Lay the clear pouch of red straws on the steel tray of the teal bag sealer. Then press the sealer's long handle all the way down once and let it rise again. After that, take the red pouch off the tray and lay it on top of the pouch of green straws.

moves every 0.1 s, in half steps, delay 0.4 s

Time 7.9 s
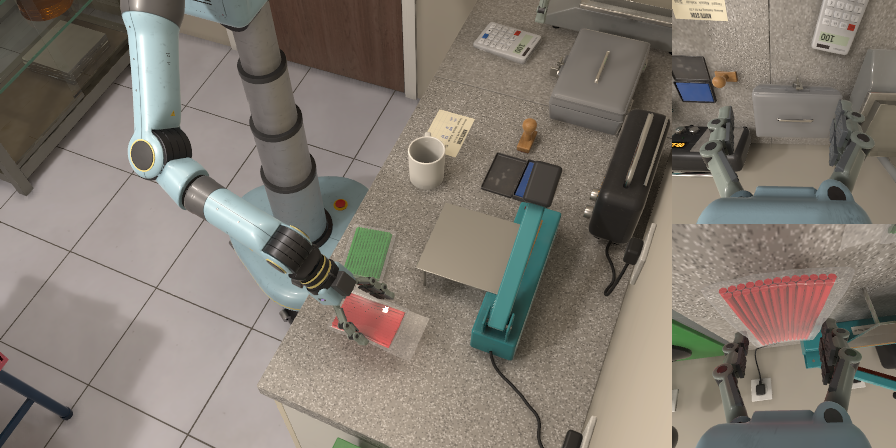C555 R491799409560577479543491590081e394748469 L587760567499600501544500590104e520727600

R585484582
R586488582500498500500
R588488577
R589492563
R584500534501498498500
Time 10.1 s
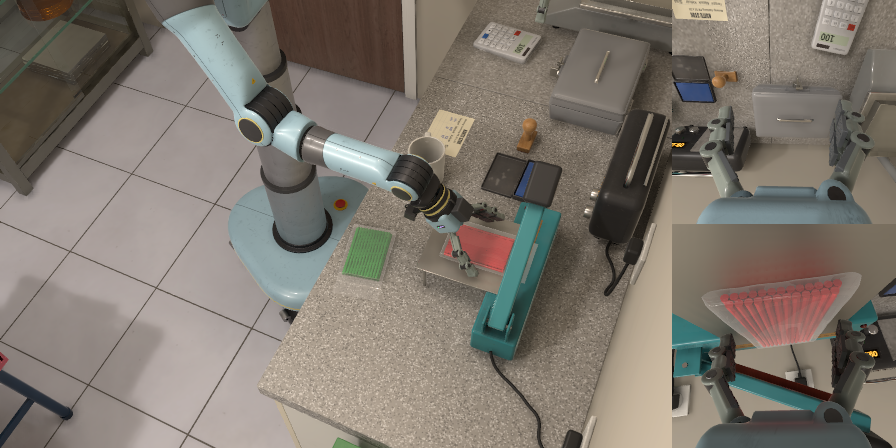C555 R542797440562576481541490591104e438752492 L587760567499600501544500590104e520728600

R530388532500498500460
R536388535501498498460
R542390532499498497460
R560406523495500502466
R580428511489500503473
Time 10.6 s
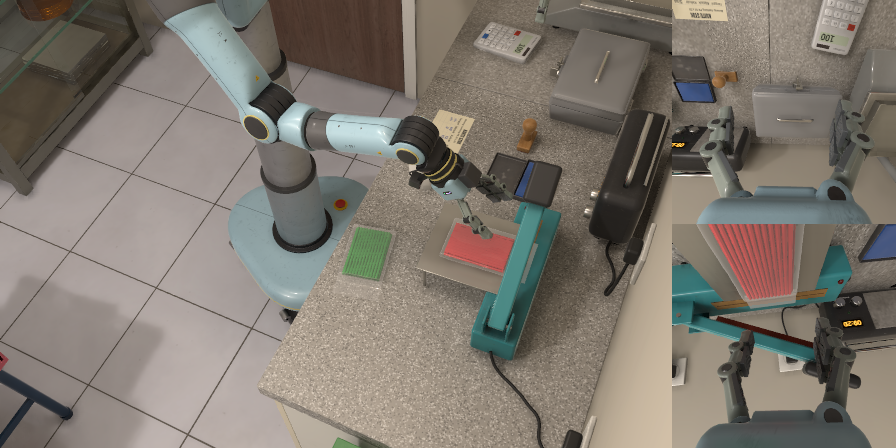C555 R547772446562576481540490591056e443750493 L587760567499600501544500590104e520727600

R587464503486498504500
R577498496489498503500
R547530498492500502500
R520552504
R509568516
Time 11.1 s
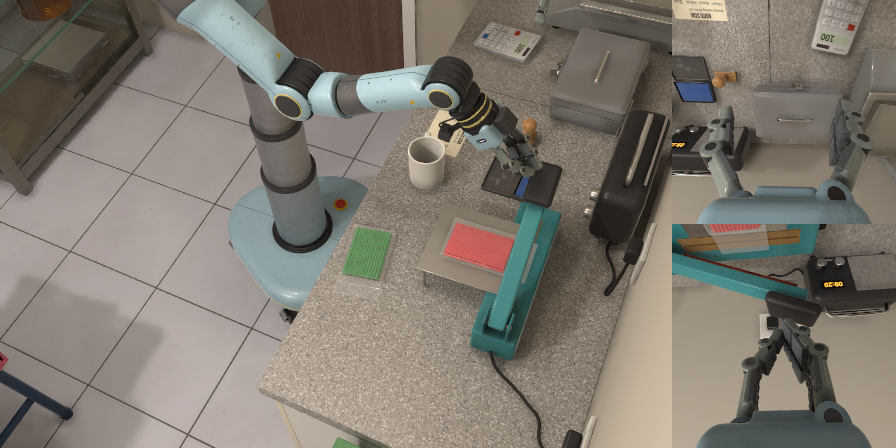C555 R562752450561576477540495592000e457740496 L587760567499600501544500590104e520728600

R511576526
R512582529
R508582527
R504570518
R501556514
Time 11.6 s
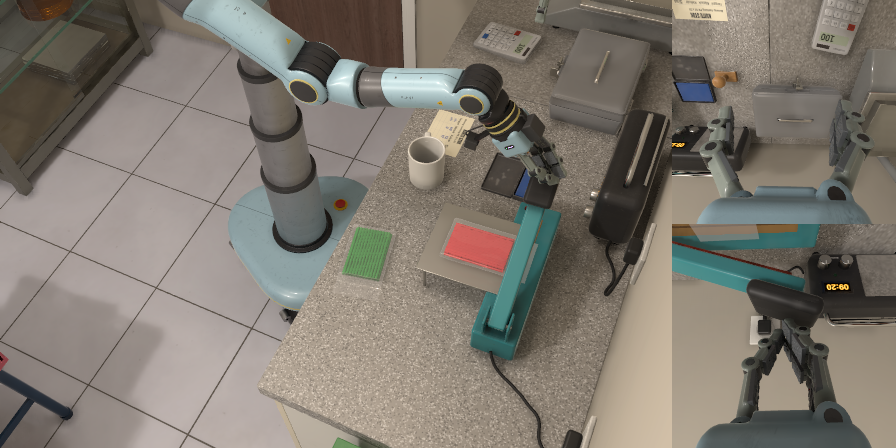C555 R571763452560576474540500592000e465733498 L587760567499600501544500590104e520728600

R500542509
R499536506
R500530504
R498526504
R498522504
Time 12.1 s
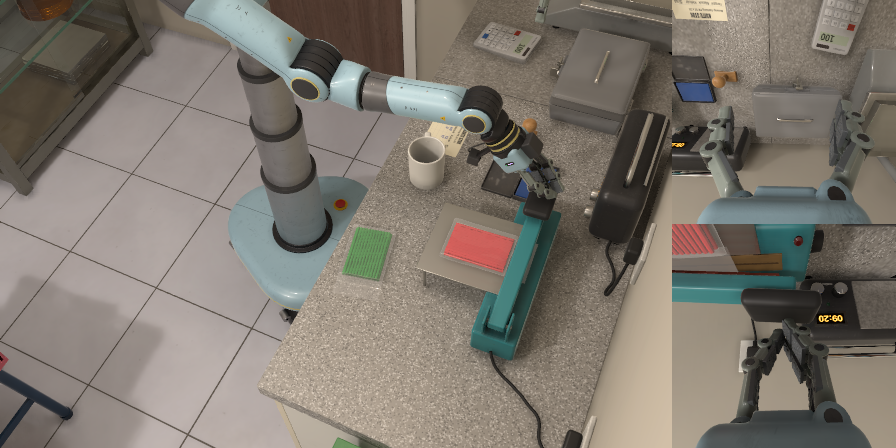C555 R574781457560575474540500592000e465734502 L587760567499600501544500590104e520728600

hold
hold
hold
hold
hold
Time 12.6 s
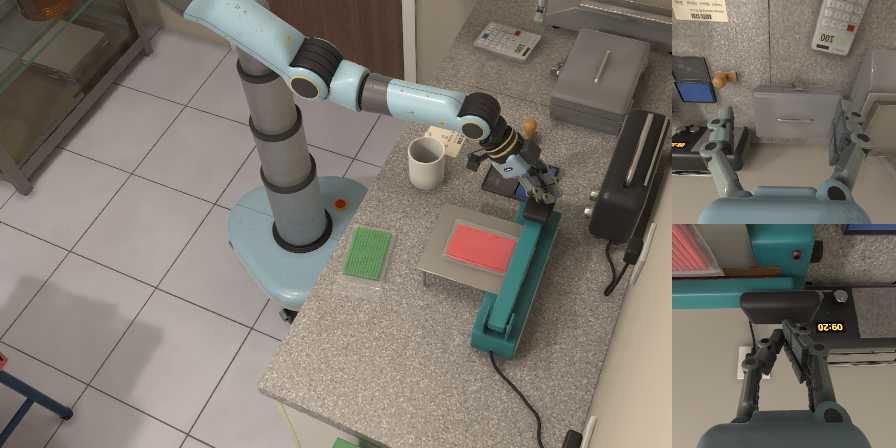C555 R574784457561575473540501592000e465734502 L586760567499600500544500590104e520728600

R496492498
R495462493
R494428486
R490412481
R487410477
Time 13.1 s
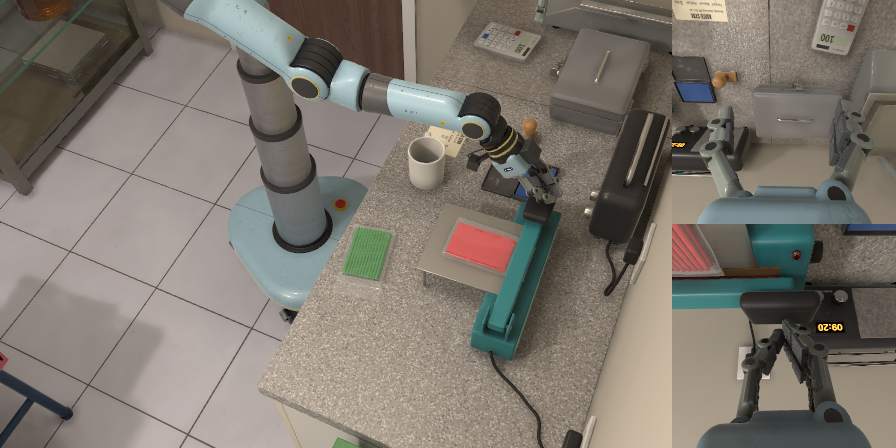C555 R574784457561575473540501592000e465734502 L586760567499600500544500590104e520728600

R486412475500500500510
R476416478503500499508
R459428487505500498525
R428466500512500495500
R400506508514500494540
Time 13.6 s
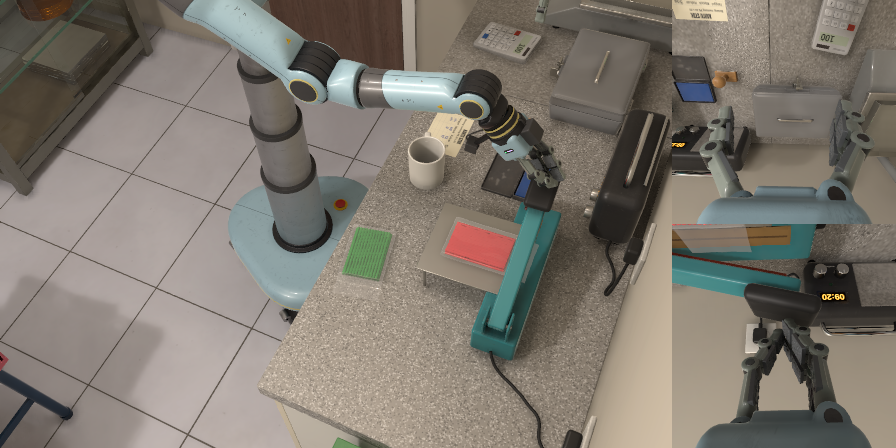C555 R571764453560575474540500592000e465734500 L587760567499600501544500590104e520727600

R398548500511502497540
R414576488507502499540
R429596476504500502540
R438602472501500503540
R447600472499500502537
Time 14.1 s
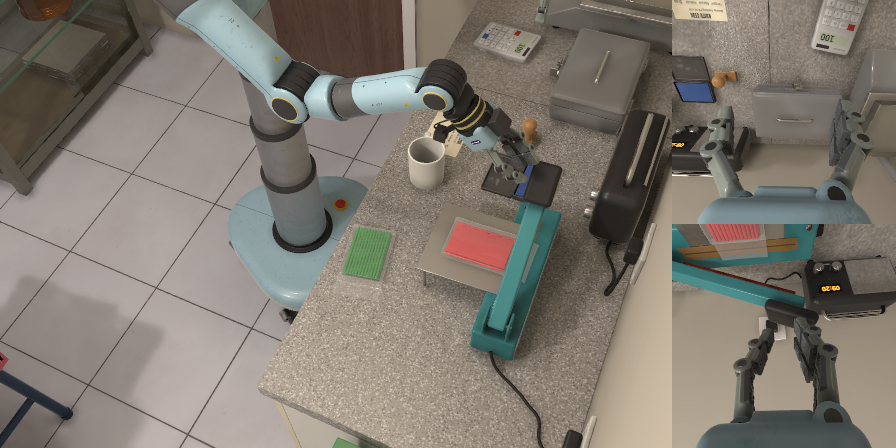C555 R554756452563575480540492591032e455742497 L587760567499600501544500590104e520727600

R455594478500502500500
R471576487
R485554494
R496526498
hold
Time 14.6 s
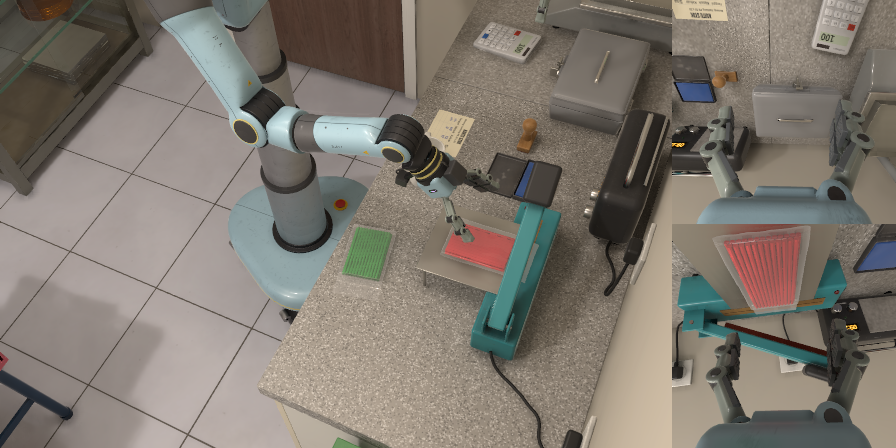C555 R538781445562576481541490591103e435754494 L587760567499600500544500590104e520727600

hold
hold
hold
R516510495
R532524490
R535530489
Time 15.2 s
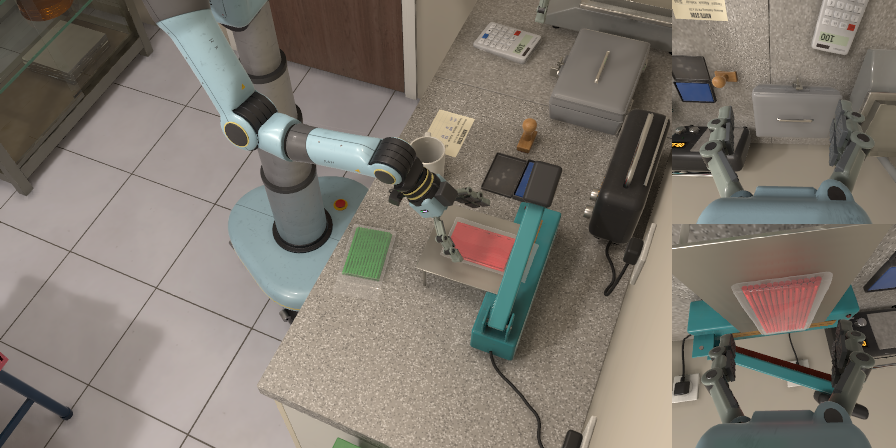C555 R535791444562576480541490591104e430757494 L587760567499600501544500590104e520728600

R526528494
R516526495500500500500
R509524496500500500477 L497498501
hold
hold
R502500501
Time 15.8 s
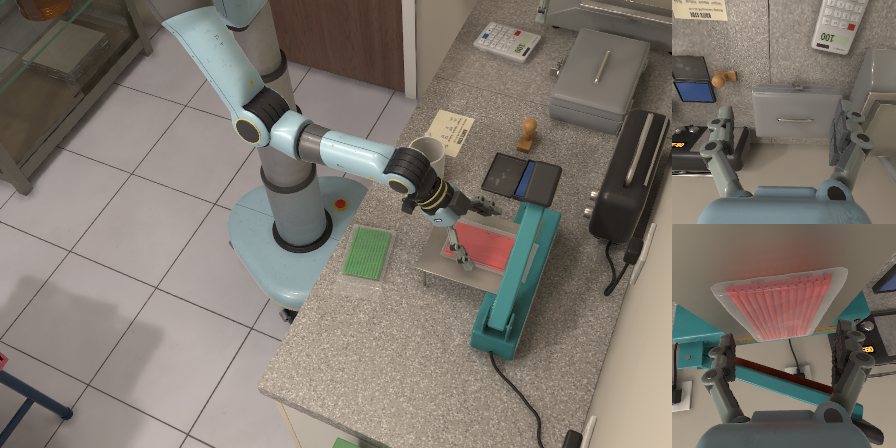C555 R542797442561576480541490591104e438753493 L587760567499600501544500590104e520728600

hold
hold
hold
hold
hold
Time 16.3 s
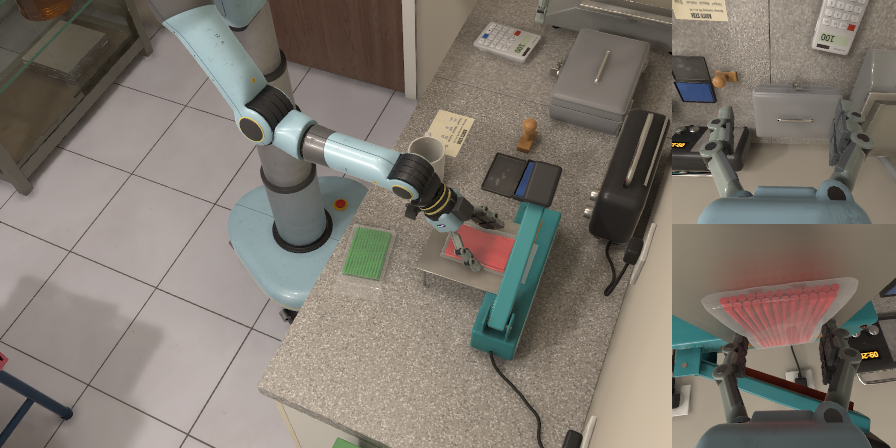C555 R543799441561576480541491590081e439752493 L587760567499600501544500590104e520728600

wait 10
R488480505
R476460512502504501500
R451458519500522500500
R429470528502542501500
R410482536502556501500
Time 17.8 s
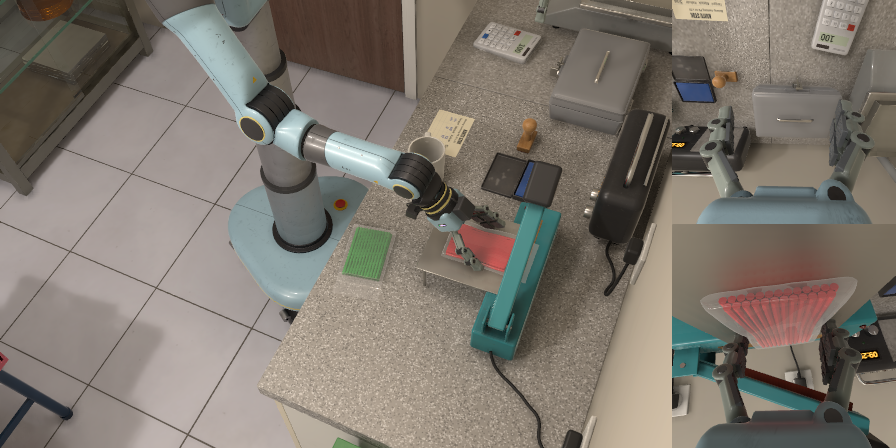C555 R542798441561577480541490591081e438753493 L587760567499600501544500590104e520728600

R404486535502560501500
R396492529502562501500
R395496519502562501500
R391502510501562503500
R388506501501562503500
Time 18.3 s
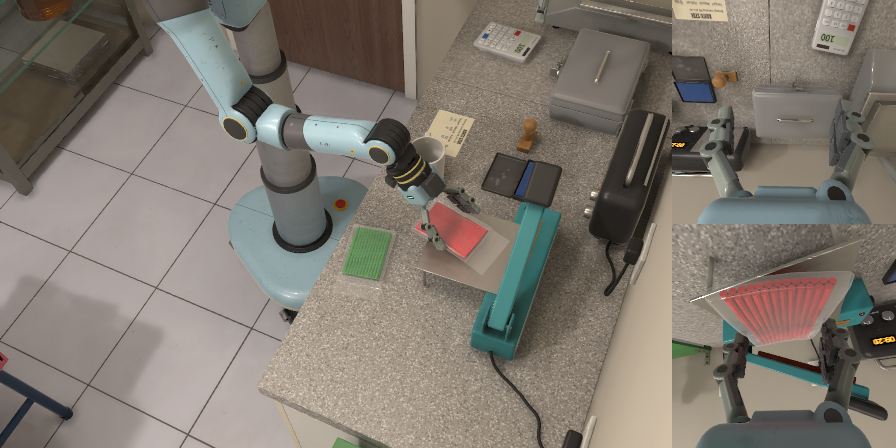C555 R524791449550577461571489569081e425763506 L587760567499600501544500590104e520727600

R393518497501562503500
R402530497501562503500
R424546498501562503500
R449560498501560503500
R471560498501548503500
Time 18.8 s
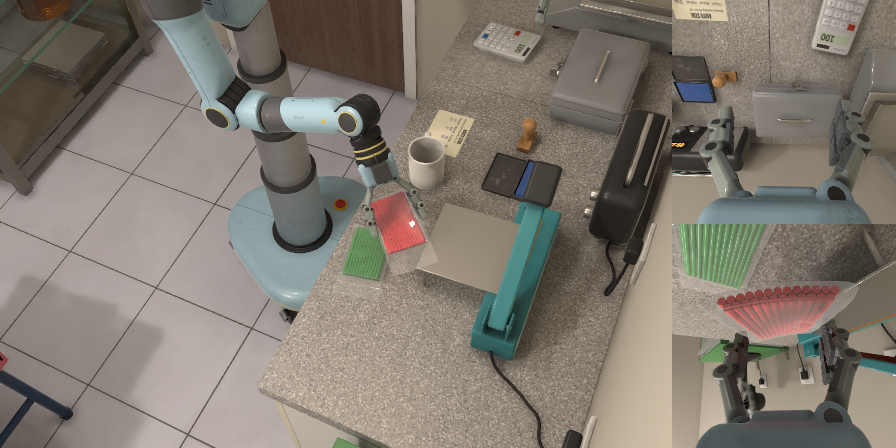C555 R495793451522579442597489522081e413767519 L587760567499600500544500590104e520727600

R484554500501534503500
R490546502500518500500
R495538502500506500500
R496532503
R497528501
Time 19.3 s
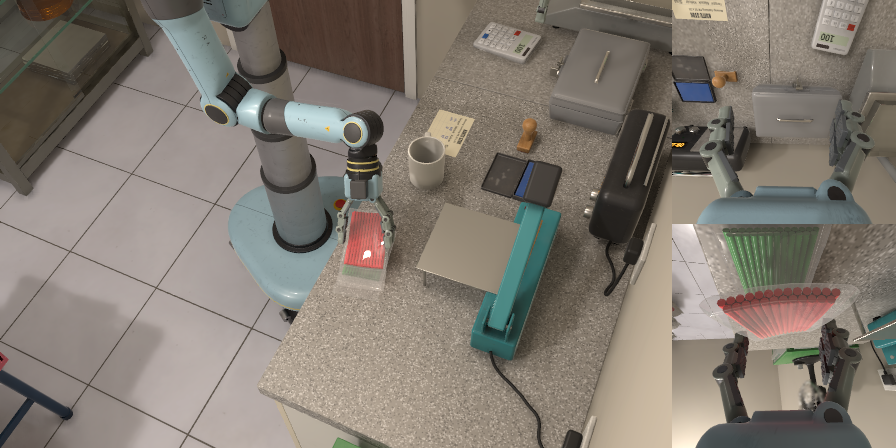C555 R483807450493580440597491476081e415767520 L587760567499600501544500590104e520728600

R500518500
hold
hold
hold
hold
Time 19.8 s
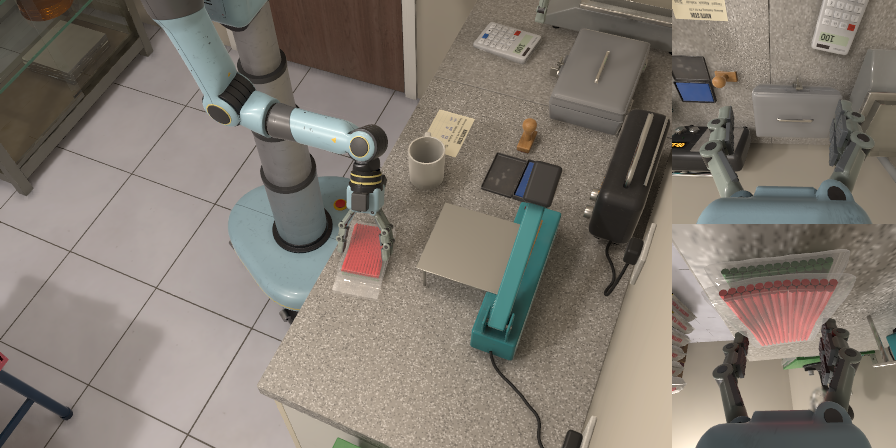C555 R482815451491579440596491473081e416767520 L587760567499600501544500590104e520728600

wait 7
R498500499500500500523
hold
R499500502
hold
R499494502
R500478500
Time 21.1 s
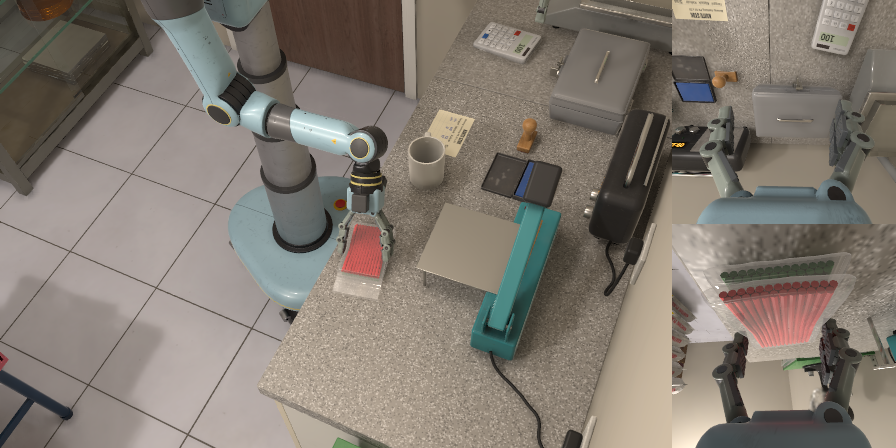C555 R482815450491580440596491474090e415767520 L587760567499600501544500590104e520728600

R497464501
R495454504500498500500
R492448507500492500500
R486436513500484500500
R478428520499478502500
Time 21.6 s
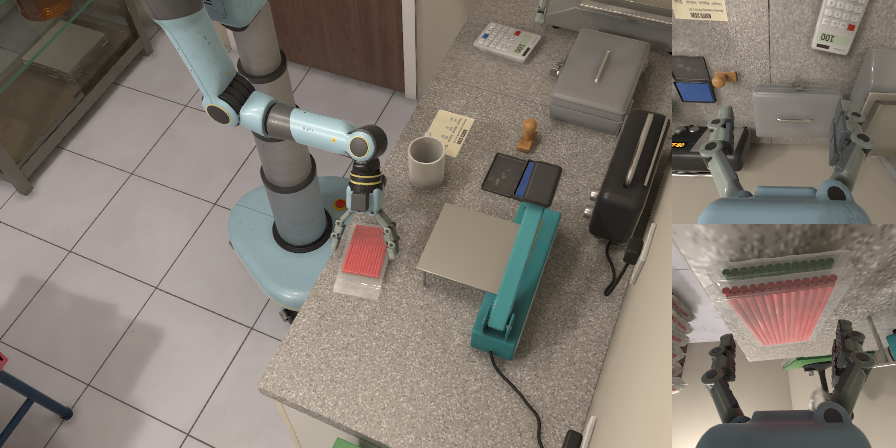C555 R482814451491580440596491474104e415767520 L587760567499600501544500590104e520728600

R475426521499474502500
R478432520500476500500
R483448516500482500500
R488466510499488502500
R494484503
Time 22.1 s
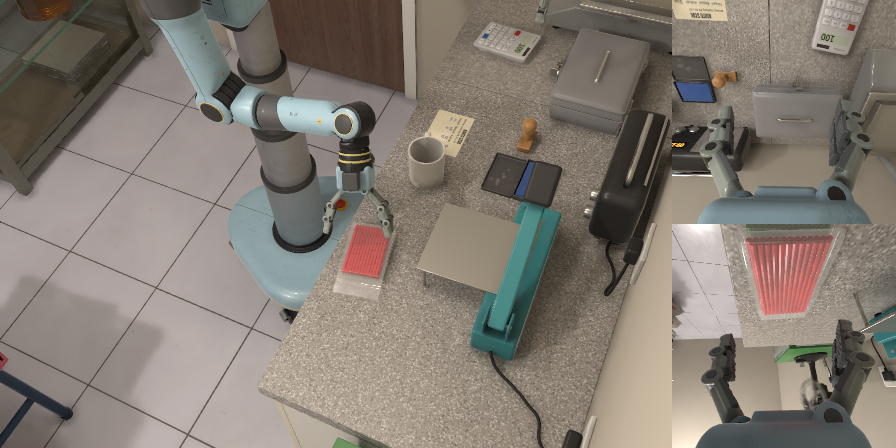C555 R480798454498580440598491484104e410767524 L587760567499600501544500590104e520727600

hold
hold
hold
hold
hold
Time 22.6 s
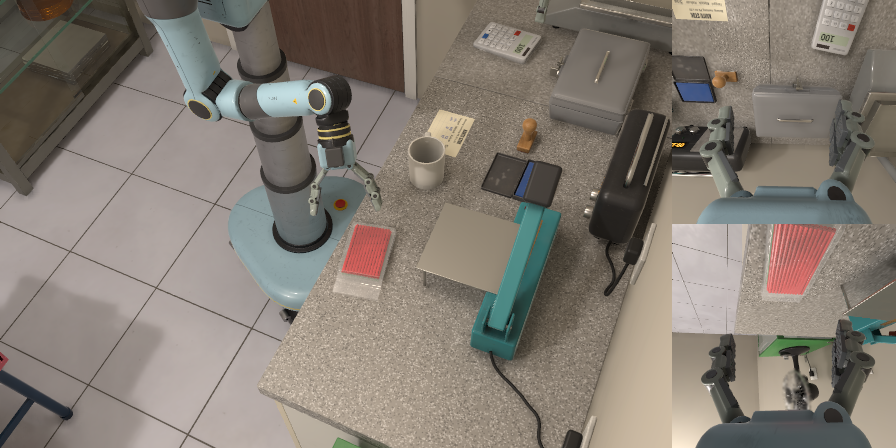C555 R476786457507580440600491499104e404768526 L587760567499600501544500590104e520728600

hold
hold
hold
hold
hold
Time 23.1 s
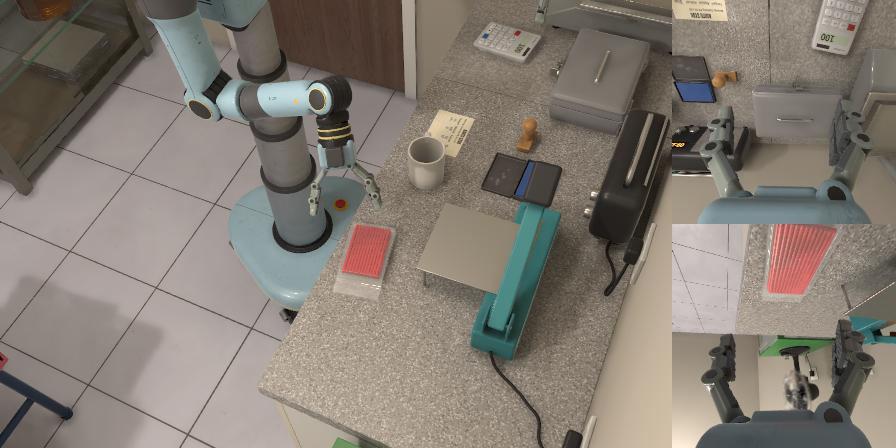C555 R476787457506580440600491499104e405768526 L587760567499600501544500590104e520728600

hold
hold
hold
hold
hold
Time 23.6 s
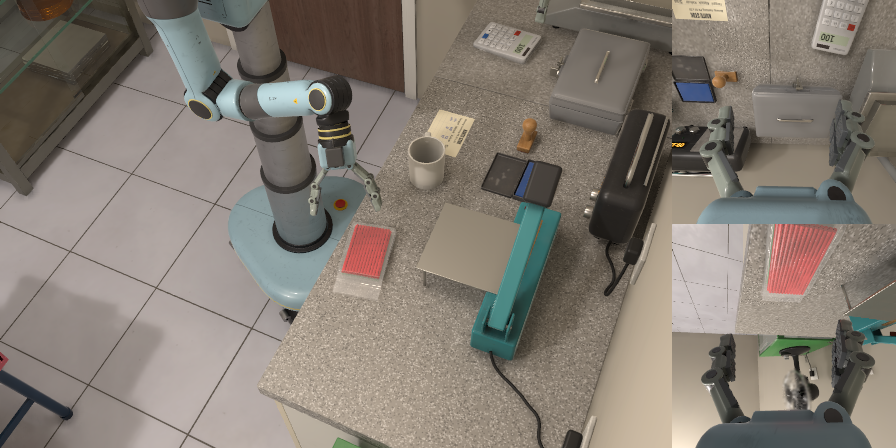C555 R476787457506579440600491499104e405768526 L587760567499600501544500590104e520728600

done
